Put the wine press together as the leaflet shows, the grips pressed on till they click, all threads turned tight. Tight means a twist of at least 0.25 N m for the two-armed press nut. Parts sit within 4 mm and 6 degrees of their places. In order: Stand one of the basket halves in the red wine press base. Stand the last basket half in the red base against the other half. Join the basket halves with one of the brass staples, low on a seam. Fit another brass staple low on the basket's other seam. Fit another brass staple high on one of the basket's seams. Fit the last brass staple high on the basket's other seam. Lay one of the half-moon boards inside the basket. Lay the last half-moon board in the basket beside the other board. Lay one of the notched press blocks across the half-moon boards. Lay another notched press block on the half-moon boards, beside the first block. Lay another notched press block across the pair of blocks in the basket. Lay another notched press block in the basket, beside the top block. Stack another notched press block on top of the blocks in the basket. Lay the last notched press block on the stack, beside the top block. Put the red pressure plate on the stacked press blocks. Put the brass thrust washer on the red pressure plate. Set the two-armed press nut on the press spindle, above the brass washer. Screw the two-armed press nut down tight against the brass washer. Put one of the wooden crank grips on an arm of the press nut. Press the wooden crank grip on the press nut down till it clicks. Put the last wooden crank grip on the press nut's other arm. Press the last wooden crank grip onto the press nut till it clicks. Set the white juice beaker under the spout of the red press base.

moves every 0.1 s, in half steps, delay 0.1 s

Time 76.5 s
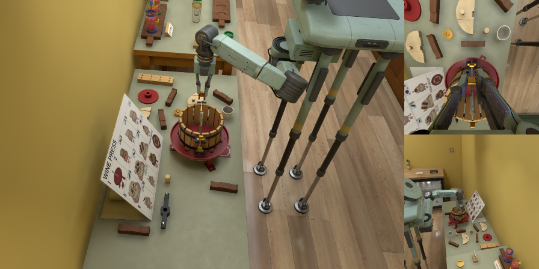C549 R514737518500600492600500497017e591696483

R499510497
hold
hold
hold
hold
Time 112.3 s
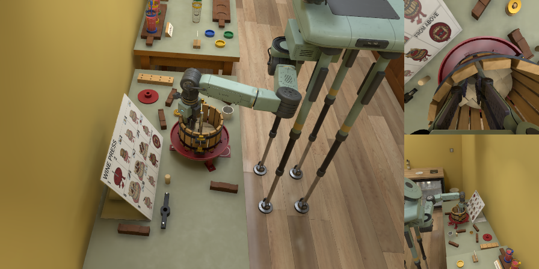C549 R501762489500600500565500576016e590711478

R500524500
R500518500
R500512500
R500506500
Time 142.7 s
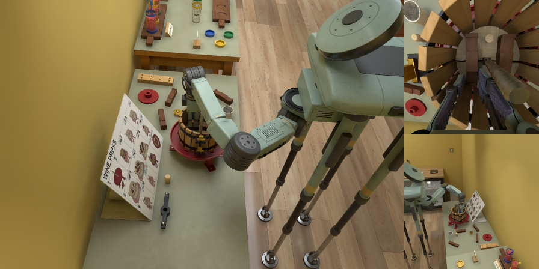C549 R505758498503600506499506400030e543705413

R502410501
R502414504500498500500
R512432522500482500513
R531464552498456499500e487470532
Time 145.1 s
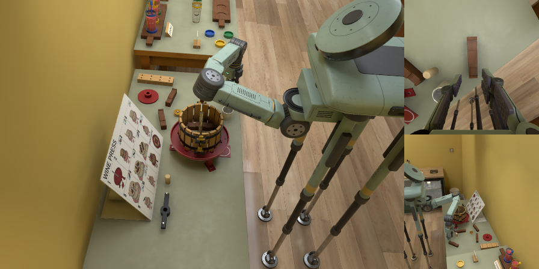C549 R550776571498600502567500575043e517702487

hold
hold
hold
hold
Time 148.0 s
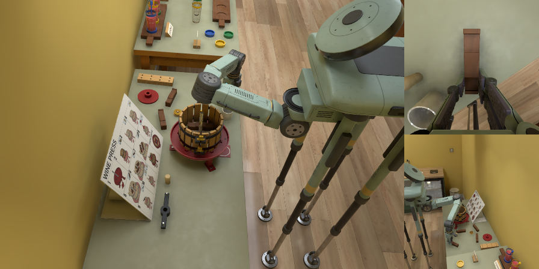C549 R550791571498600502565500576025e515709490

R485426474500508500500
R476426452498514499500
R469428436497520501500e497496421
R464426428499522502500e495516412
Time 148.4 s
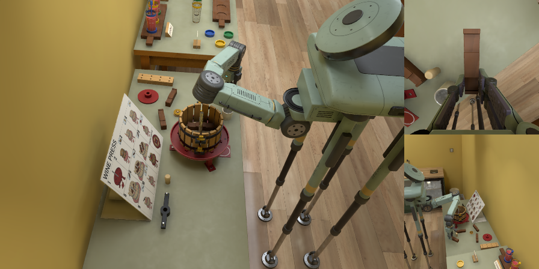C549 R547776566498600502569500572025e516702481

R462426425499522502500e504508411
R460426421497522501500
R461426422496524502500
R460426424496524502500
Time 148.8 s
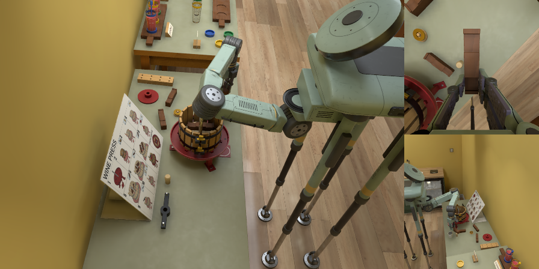C549 R539760550497600502580501560025e517703461

R462428425497522501500
R462428425497522501500e532484426
R460426424499522502500
R460424424498524503500
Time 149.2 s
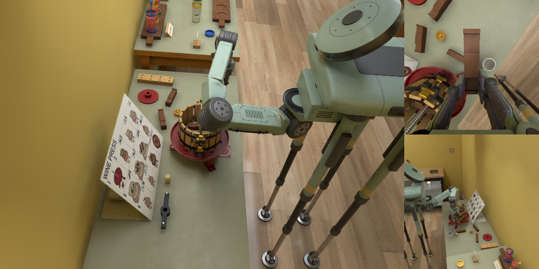C549 R531744533496600502589503545025e523700444

R460430424496524502500
R460434424497522501500e538486446
R460448421499522502500e552474438
R457464417499522502500e552484438
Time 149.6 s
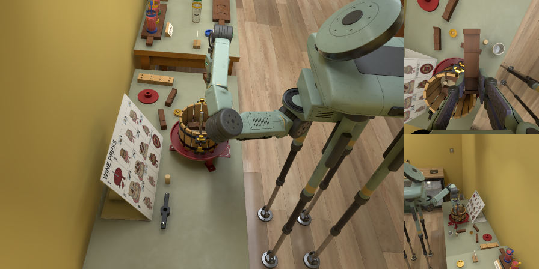C549 R523729517495600502596504529025e530699431

R456486416499522502500e552496438
R455506413499522502500e558500437
R455524409498522503500e561508436
R456538412498522503500e560510441
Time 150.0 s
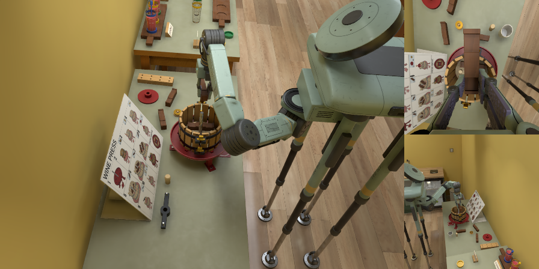C549 R513725498494600503599505513025e542697417

R461546422499520502500e548522450
R472550443499514502500e528534463
R484556469499508502500
R495558492
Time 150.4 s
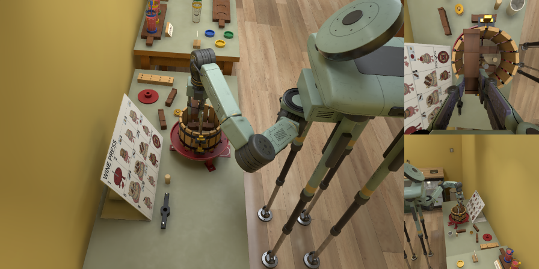C549 R505734482493600503600507499025e552702406

R499558502
R501558503
R500546500
R502532501
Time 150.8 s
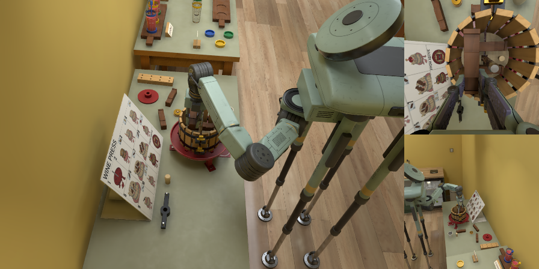C549 R504747481493600502600507498025e552709404

R500516500
hold
R500500500
hold
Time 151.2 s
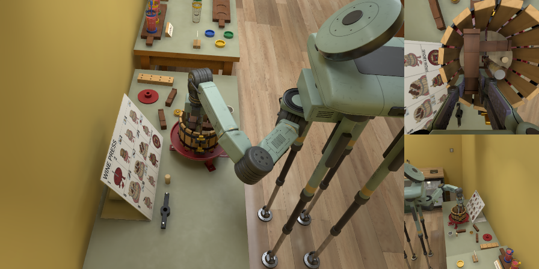C549 R504751481493600503600507498025e552711403

hold
R501502498503502499500
R499506497506502499500
R499510497
R500516500
R502528501
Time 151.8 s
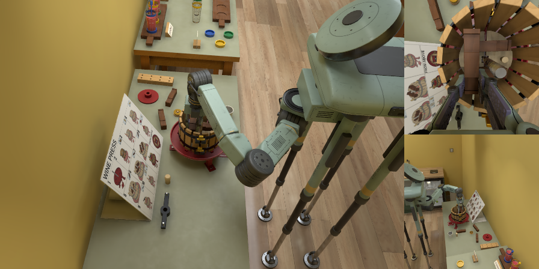C549 R504752481493600505600507497025e553713402

R500536500
R500530500
R500520500
R500512500
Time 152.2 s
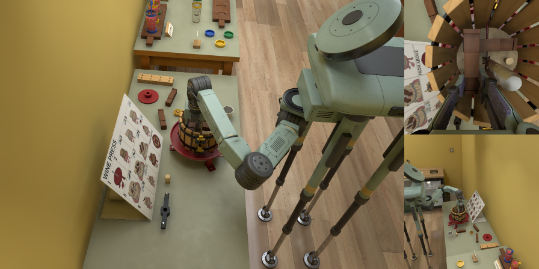C549 R504759481494600505600507497025e553716401

R500506500
R500502500
R503500499
hold
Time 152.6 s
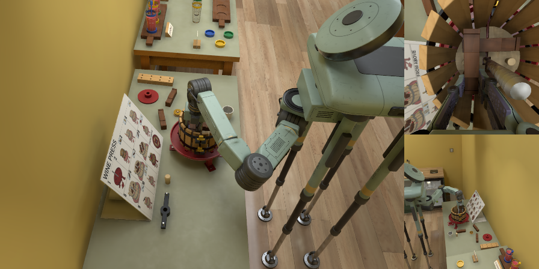C549 R504761481493600505600507497025e553717401

R503500499
R502502501
R502502501
R500504500
hold
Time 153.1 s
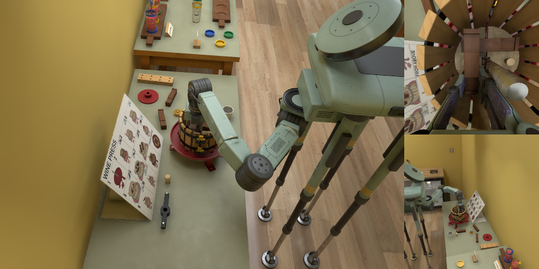C549 R505761481493600505600507497025e553717401

hold
R500502500
R500498500
hold
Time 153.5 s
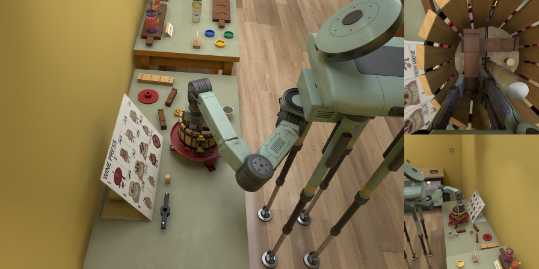C549 R505761481493600506600507497025e553717401

hold
R503500499
hold
hold
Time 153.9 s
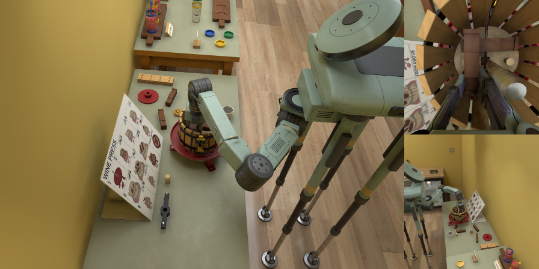C549 R505761481493600505600507497025e553717401

R500502500
hold
R500504500
R497504501
R496504500
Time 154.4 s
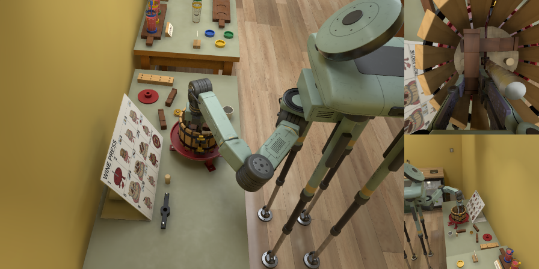C549 R505761481493600506600507497025e554717400

hold
R497504501
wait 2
R498500499
R498498499
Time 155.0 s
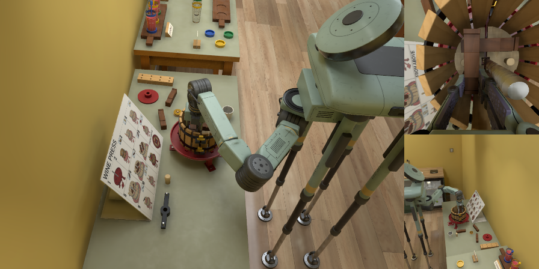C549 R505761481494600506600506497025e553718401

R497498501
hold
R497500501
R496500500
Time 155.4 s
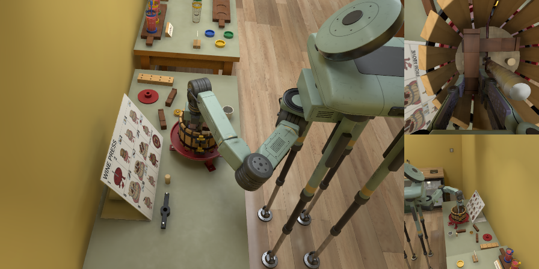C549 R505761481493600505600507497025e553717401

hold
R500502500
hold
R503502499
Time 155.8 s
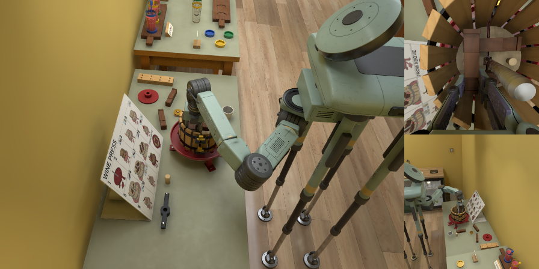C549 R504761481493600505600507497025e553717401

R504502500
hold
hold
R500504500
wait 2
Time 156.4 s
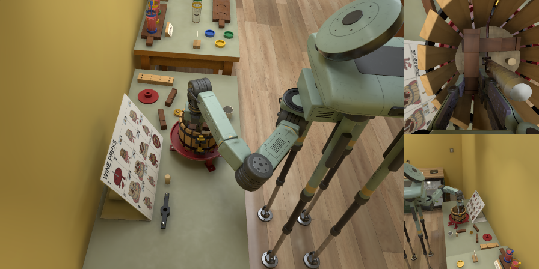C549 R505761481493600505600507497025e553717401

hold
R500498500
R500492500
R500478500
R500468500
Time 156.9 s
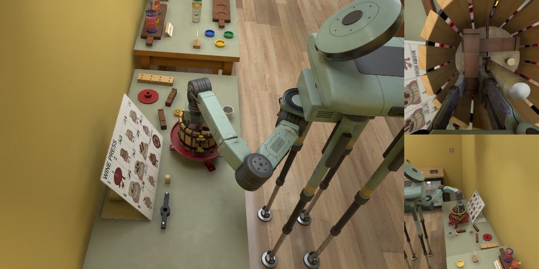C549 R505760481493600505600507497025e553717401

R500466500
R500468500
R500474500
R500482500
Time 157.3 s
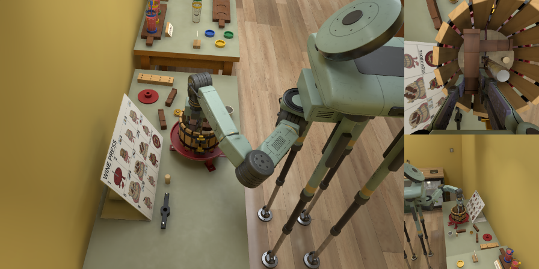C549 R505754481493600505600507497025e553713402

R500492500
hold
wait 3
R500502500
R499504502500498500500
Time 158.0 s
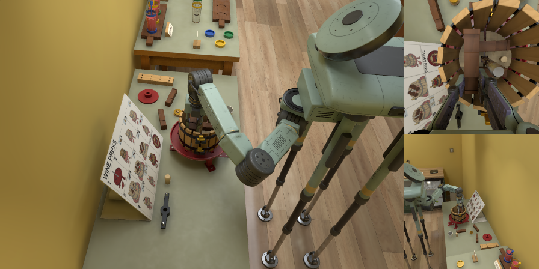C549 R505751481493600505600507497025e553712402

R499510502
R500518500
R500528500
R500536500
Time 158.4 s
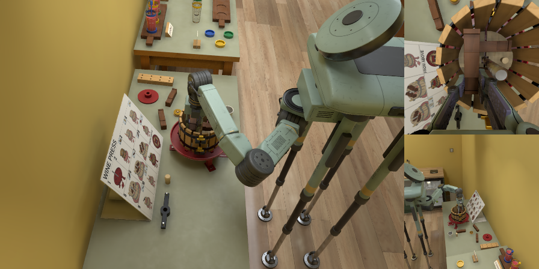C549 R505753481493600505600507498025e553713402

R500532500
R500522500
R502512501
R501506498
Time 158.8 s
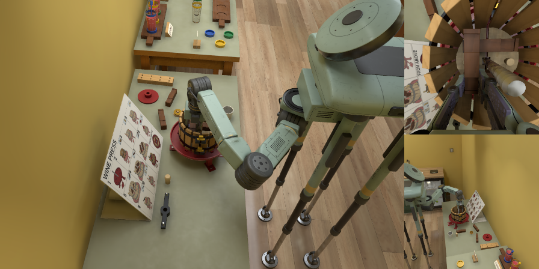C549 R505760481493600505600507498025e553716401

R501502498
hold
R502500501
R504500500
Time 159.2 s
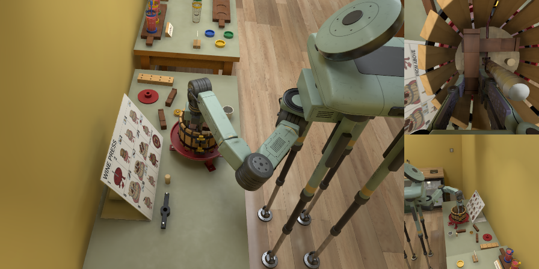C549 R505761481493600505600507498025e553717401

R503502499
hold
R500504500
R497504501
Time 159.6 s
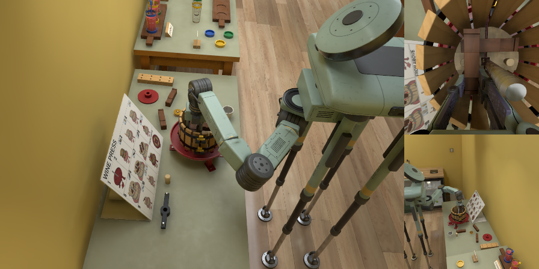C549 R505761481493600505600507498025e554717401

hold
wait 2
R500502500
R500500500
hold
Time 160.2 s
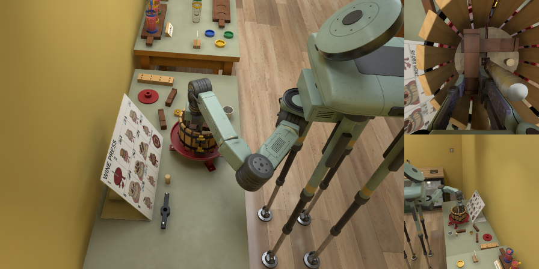C549 R505761481494600505600507498025e553717401

R502500501
R503500499
R503500499
R503502499
